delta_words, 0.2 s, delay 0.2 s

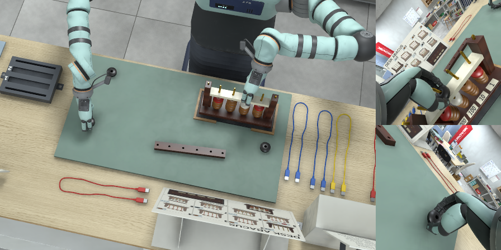R -277 1707 756, 0 100 0, -5 0 -100, 27, tips 13 19 104, 18 58 105, 3 59 105. L 241 1583 799, 0 100 0, 34 0 94, 27, tips 12 -19 104, 18 -58 105, 3 -58 105. Base. Camera 2583, 3 92 40, 100 -3 0

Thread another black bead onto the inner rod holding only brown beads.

R right 32 up 44 away 3 close 16t501516496i499489498m500495499 L left 1 down 2 near 1 open 4t500501500i500498500m500499500 B500500500
